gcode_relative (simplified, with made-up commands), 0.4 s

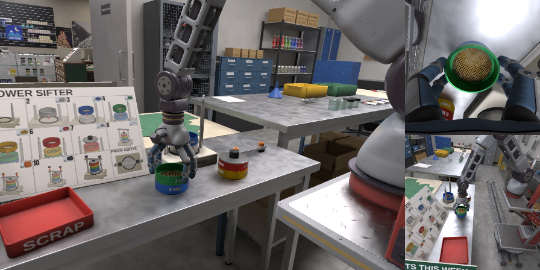R 725 194 51, 0 0 -100, 88 47 0, 91, tips 18 -54 147, 18 53 147, -18 53 147, -18 -55 146. Base. Camera 115 541 382, 77 -57 -29, -58 -81 6

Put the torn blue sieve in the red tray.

G91 G1 X0.3 Y-2.3 Z28.7 A0.0 B0.0 C0.0 S107.8
M100 (thumb) 0.0 -6.3 -1.0
M100 (index) 0.0 7.8 0.0
M100 (middle) 0.0 8.6 0.0
M100 (ring) 0.0 -6.5 0.1
